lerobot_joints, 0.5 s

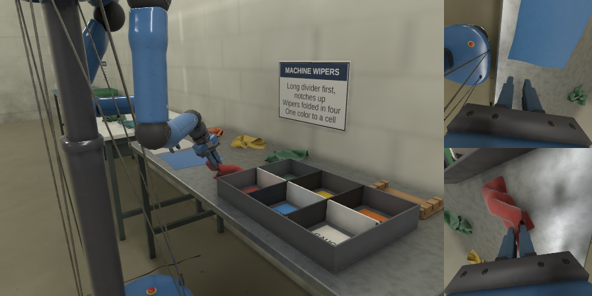R joints -44 -16 107 -19 -72 -43, 367 -39 72, 46 0 -89, -89 0 -46, 12. L joints -29 -38 129 -10 -74 -60, 268 153 113, 35 -1 -94, 94 -1 35, 22. Torso joints 816. Base. Camera -264 -1117 512, 50 82 -29, 85 -53 -5
{"right_j1.pos": -43.6, "right_j2.pos": -15.8, "right_j3.pos": 107.2, "right_j4.pos": -19.3, "right_j5.pos": -71.9, "right_j6.pos": -43.5, "right_grip.pos": 13, "left_j1.pos": -29.0, "left_j2.pos": -37.6, "left_j3.pos": 129.4, "left_j4.pos": -9.7, "left_j5.pos": -73.9, "left_j6.pos": -60.1, "left_grip.pos": 23, "t1.pos": 815.6, "forward.pos": 0.0, "left.pos": 0.0, "turn_left.pos": 0.0}

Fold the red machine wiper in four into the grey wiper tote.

{"right_j1.pos": -55.1, "right_j2.pos": -20.8, "right_j3.pos": 103.6, "right_j4.pos": -31.0, "right_j5.pos": -64.7, "right_j6.pos": -25.8, "right_grip.pos": 9, "left_j1.pos": -29.1, "left_j2.pos": -37.6, "left_j3.pos": 129.4, "left_j4.pos": -9.8, "left_j5.pos": -73.9, "left_j6.pos": -60.1, "left_grip.pos": 23, "t1.pos": 815.6, "forward.pos": 0.0, "left.pos": 0.0, "turn_left.pos": 0.0}
